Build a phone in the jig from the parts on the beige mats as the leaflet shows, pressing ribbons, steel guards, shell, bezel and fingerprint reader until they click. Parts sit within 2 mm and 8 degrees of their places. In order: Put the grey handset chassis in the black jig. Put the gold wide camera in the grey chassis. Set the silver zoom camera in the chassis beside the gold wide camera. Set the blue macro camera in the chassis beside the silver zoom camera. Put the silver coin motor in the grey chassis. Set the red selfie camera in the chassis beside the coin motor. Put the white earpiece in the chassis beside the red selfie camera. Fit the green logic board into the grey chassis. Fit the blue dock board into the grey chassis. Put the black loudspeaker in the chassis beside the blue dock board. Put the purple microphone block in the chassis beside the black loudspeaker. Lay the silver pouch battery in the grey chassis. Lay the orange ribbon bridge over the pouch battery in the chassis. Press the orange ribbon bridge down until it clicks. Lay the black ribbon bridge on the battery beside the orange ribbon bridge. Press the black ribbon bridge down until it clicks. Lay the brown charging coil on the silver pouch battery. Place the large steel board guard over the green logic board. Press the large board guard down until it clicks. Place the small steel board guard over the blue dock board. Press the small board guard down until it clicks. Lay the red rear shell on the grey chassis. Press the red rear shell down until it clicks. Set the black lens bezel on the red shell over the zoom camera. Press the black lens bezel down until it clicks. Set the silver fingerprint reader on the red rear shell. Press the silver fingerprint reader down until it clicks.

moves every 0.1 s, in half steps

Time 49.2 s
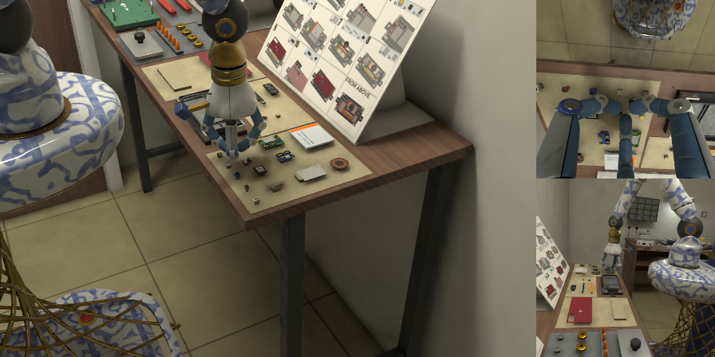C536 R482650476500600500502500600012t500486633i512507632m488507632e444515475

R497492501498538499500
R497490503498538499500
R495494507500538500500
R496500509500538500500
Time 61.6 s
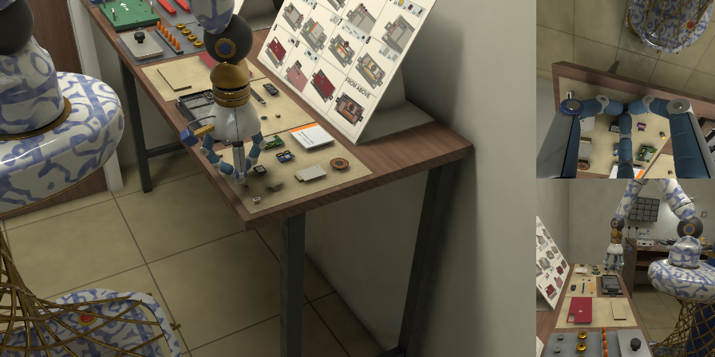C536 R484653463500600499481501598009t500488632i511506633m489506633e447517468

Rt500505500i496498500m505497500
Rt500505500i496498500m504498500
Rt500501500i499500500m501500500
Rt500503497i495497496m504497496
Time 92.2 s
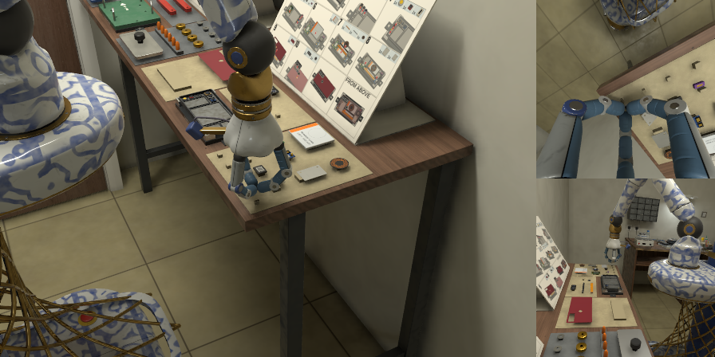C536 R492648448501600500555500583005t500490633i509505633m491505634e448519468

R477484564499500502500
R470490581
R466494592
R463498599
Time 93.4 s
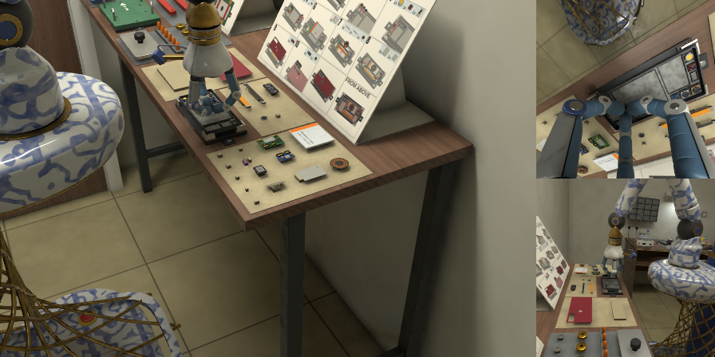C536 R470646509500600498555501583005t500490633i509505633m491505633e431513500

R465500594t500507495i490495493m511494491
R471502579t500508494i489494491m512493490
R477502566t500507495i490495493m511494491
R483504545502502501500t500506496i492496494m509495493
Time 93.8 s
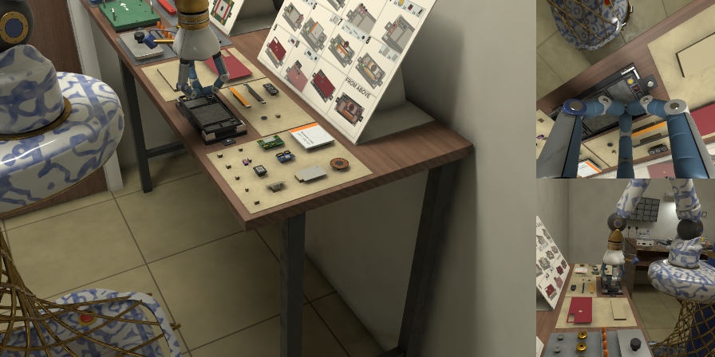C536 R463647526500600499555501583005t500490633i509505633m491505633e426514509

R488506528
R495506513
hold
hold
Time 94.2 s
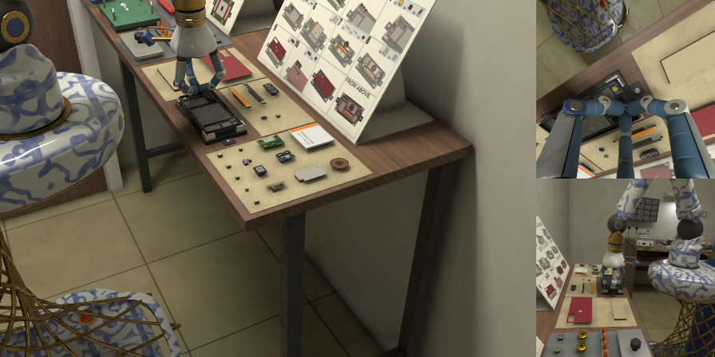C536 R462648530500600499556501583005t500490633i509505633m491505633e425515511

hold
hold
R500504500
R503508499
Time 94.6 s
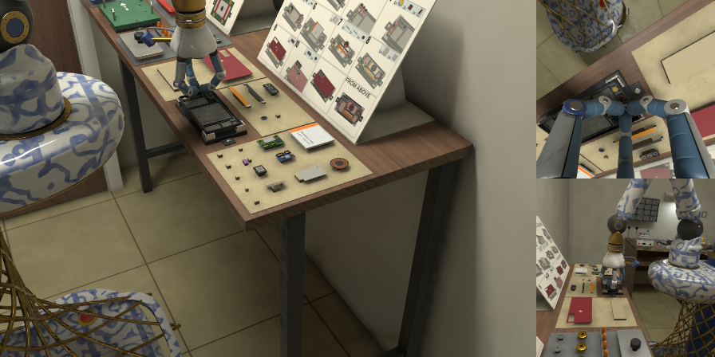C536 R462648530500600499556501583005t500490633i509505633m491505633e426515511

R503508499
R500506500
hold
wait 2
Rt500503498i496498497m505497496
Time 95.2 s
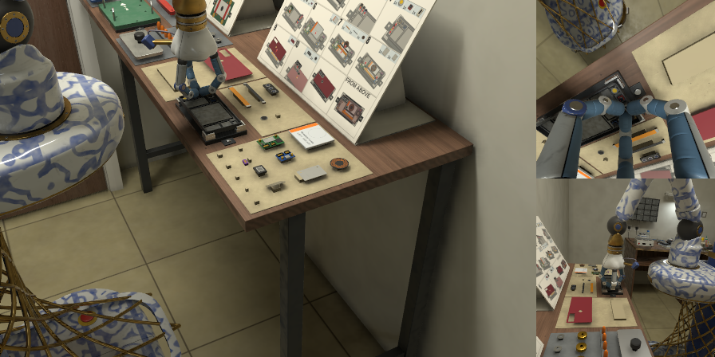C536 R462649530500600499556501583005t500490633i509505633m491505633e427516511

Rt500501500i499500500m501500500
Rt500499500i501501500m499501500
Rt500498500i502501500m498501500
Rt500497500
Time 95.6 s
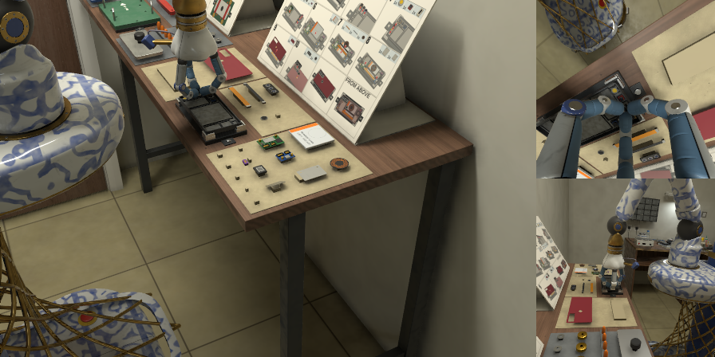C536 R462649530500600499556501583007t500488633i510506633m490506633e427516511

Rt500499500
R500498500t500496500i504502500m496502500
R500494500t500491499i508505499m492505499
R500494500
R500496500t500495500
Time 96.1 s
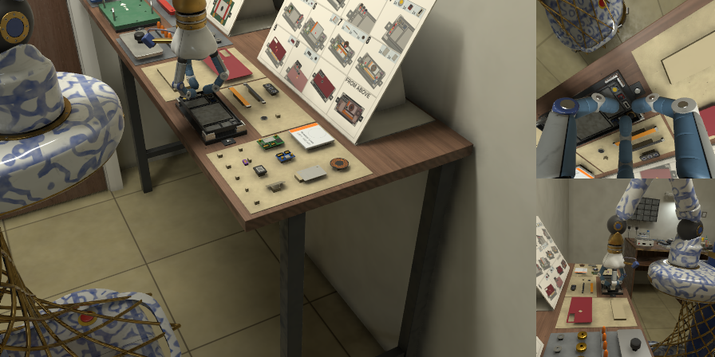C536 R462648530500600499556501583023t500480632i517510632m484509633e426515511

hold
hold
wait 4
R503500508503500497500
R505500515506500496500
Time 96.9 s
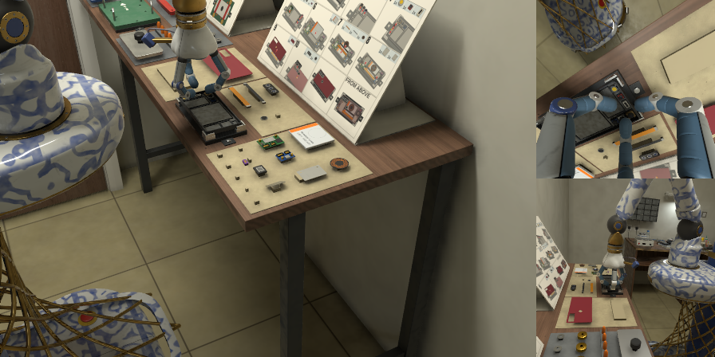C536 R462648530500600499556500583027t500478633i519511632m481511633e426515511

R506500518507500494500
R506502516509500493500
R503506512509500493500
R502506505507500494500
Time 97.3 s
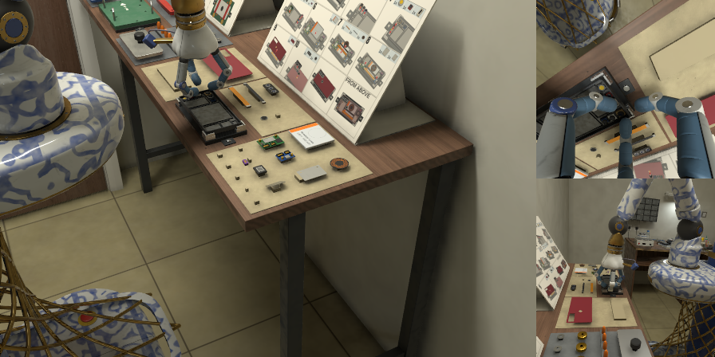C536 R463649534505600506556492583027t500478633i519511632m481511633e427515510

hold
hold
R504502502
R504502500502500501500
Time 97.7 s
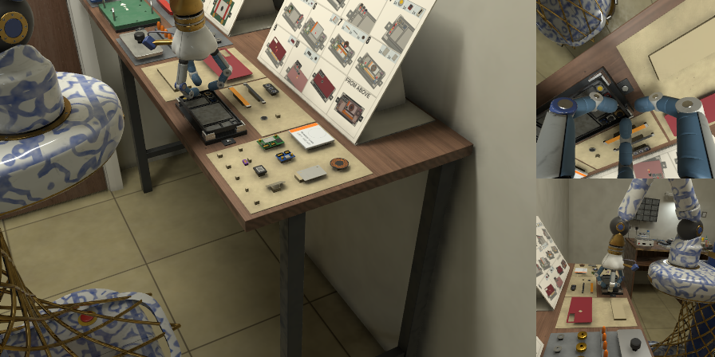C536 R464649534506600507556491583027t500479632i519511632m481511633e427515510

R504502500
hold
R500496500
R500490500t500498502
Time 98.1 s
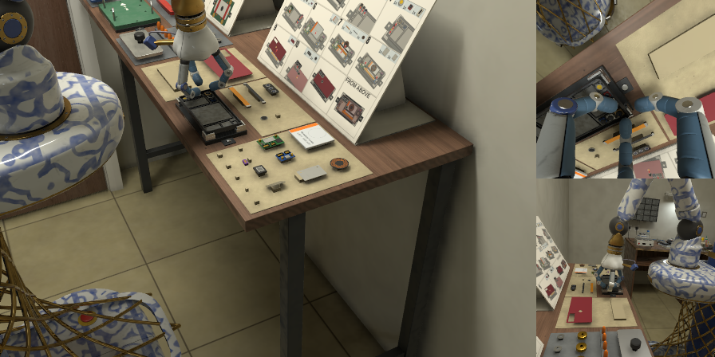C536 R464649535506600508556490582027t500479632i519511632m481511633e428515509

R497492497497500501500t500499501
R495496491494500504500
R492500488491498505500t500501499
R491500485491500507500
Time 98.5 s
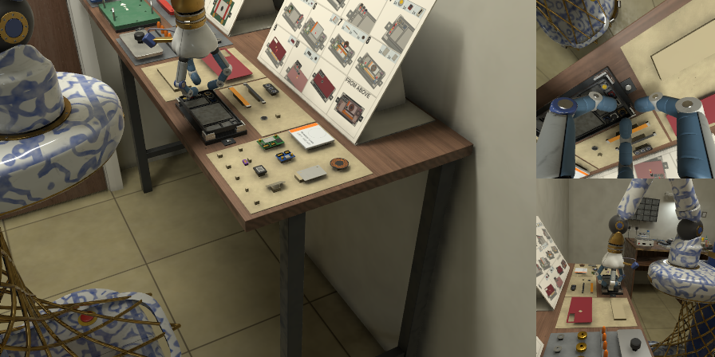C536 R463648533504600505556493583028t500478633i519511632m481511633e426515509

R493500486491500505500
R495500491491500505500
R498500495
hold
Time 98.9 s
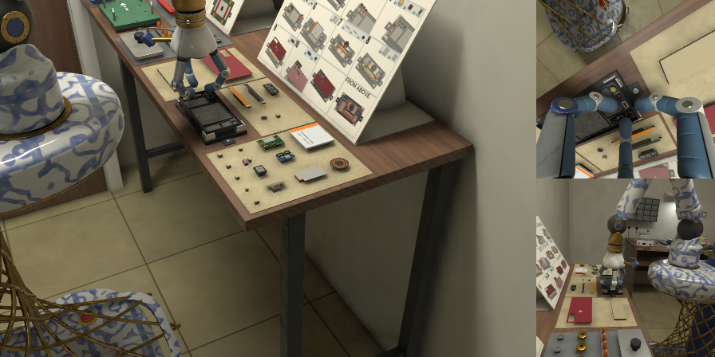C536 R462648531500600499556501583027t500479632i519511632m481511633e426515511

hold
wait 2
R502500505503500499500
R505500513506500496500
R508502516509500495500
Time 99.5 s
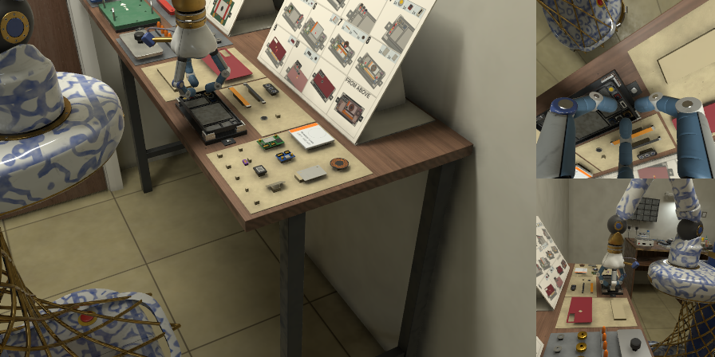C536 R462648532502600501556498583027t500479632i519511632m481511633e426515511

R506504516509500493500
R504506510509500493500
R502504505509500495500
R502502501
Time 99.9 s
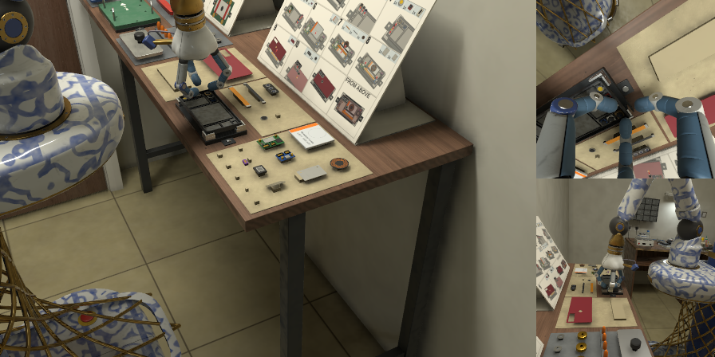C536 R463649535506600507556491583027t500479632i519511632m481511633e427515509

hold
Rt500499501
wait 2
R503502499
R504502500
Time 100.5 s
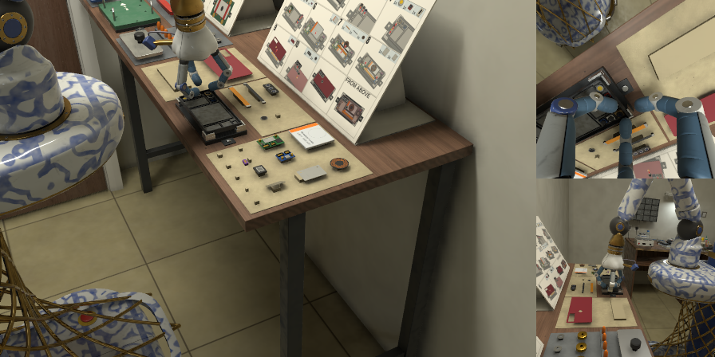C536 R464649534506600508556490583027t500479632i519511632m481511633e428515509

Rt500498502
R502500501
R502496501
R501492498
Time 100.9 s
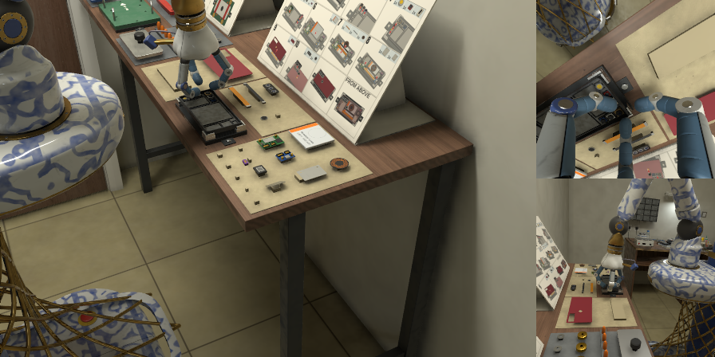C536 R464649535506600508556490583028t500478633i519511632m481511633e428515509

R498492495497500501500
R495496491494500504500t500500499
R492500488491500505500t500501499
R491502485491500507500
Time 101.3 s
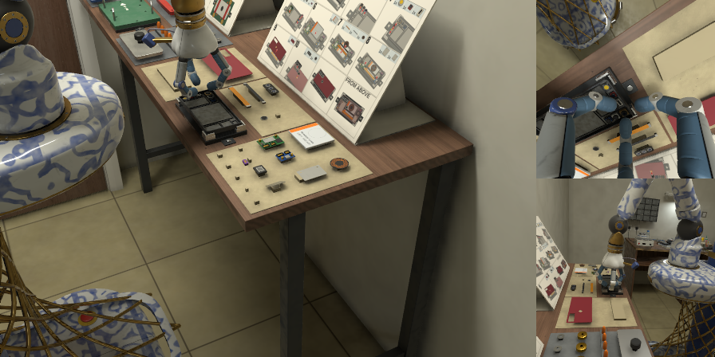C536 R463648532503600503556495583028t500478633i519511632m481511633e426515509

R493500486491500505500
R493500491491500505500
hold
hold
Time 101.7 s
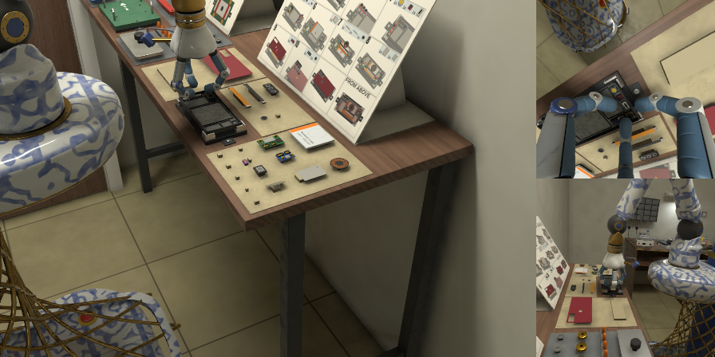C536 R462648531500600499556501583027t500478633i519511632m481511633e426515511

hold
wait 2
R503492497500504500500
R508484490500510500500
R519482475500514500500e496492490
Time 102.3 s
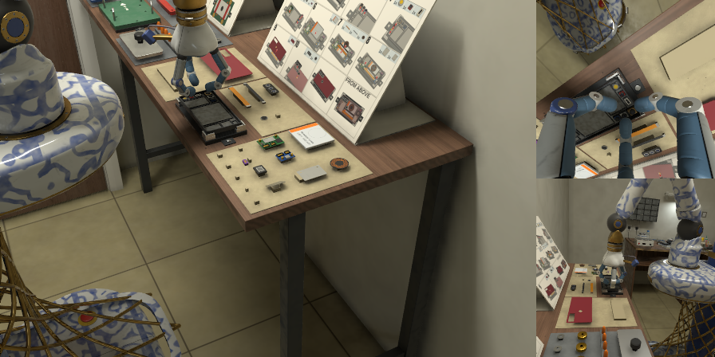C536 R463646529500600499560501580027t500478633i519511632m481511633e425514510

R533484462500518500500t500497500i502501500m497501500e504494486
R548490448500520500500t500493500i505503500m494503500
R558494435500520500500t500494500
R566498426500520500500
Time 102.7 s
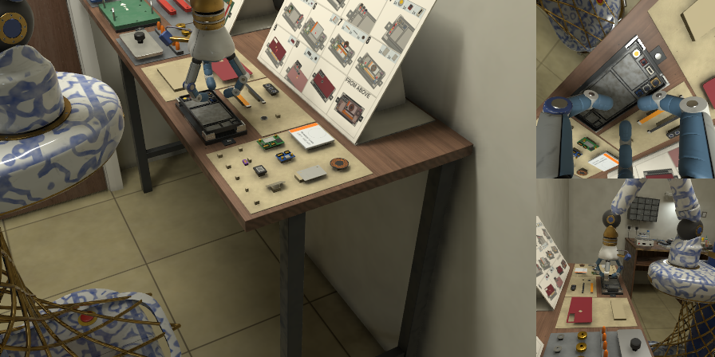C536 R473644518500600499570501571038t500472633i523513632m476513633e428514506

R568498422500520500500
R568500420501520498500
R568500420499520497500
R567504424498520499500
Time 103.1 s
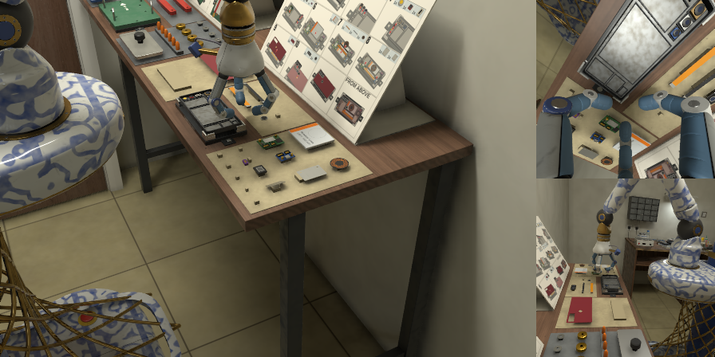C536 R487644501500600499580500560040t500472633i524514632m476514633e437516500

R562506431498520499500
R553514442501520498500
R538520455501520498500
R522524474498516499500
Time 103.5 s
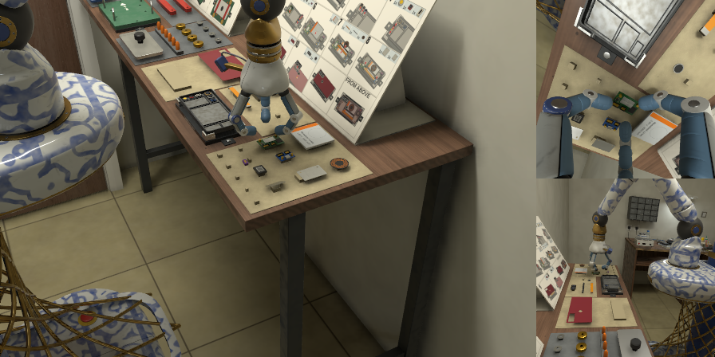C536 R497648490500600499588500548040t500472633i524514632m476514633e446521496

R509522489498512499500
R503514499
R500504500501502498500
hold
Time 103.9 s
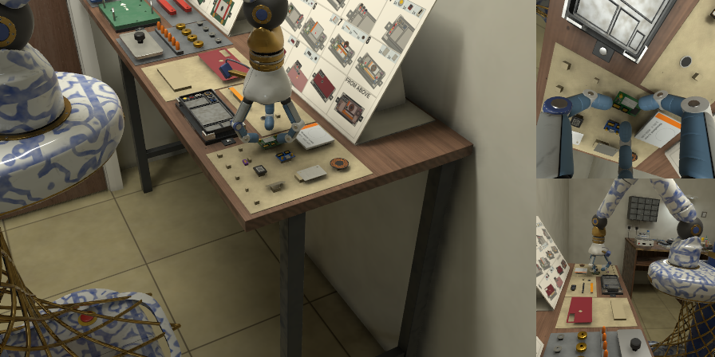C536 R498650489500600499590500544040t500472633i524514632m476514633e449523496

hold
hold
R500506500
R500510500
R500512500
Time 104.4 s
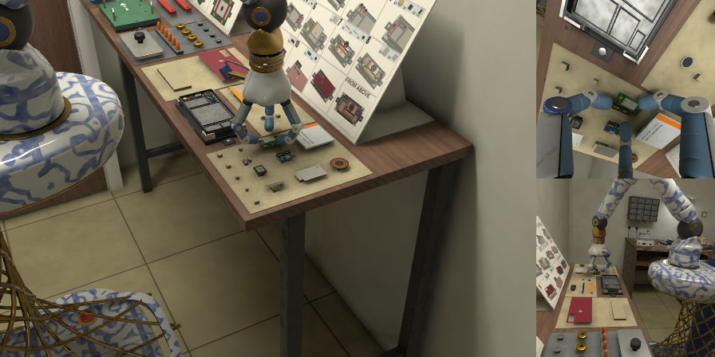C536 R498651489501600499590500544040t500472633i524514632m476514633e449524496

R500512500
R500512500
R500508500500502500500
hold
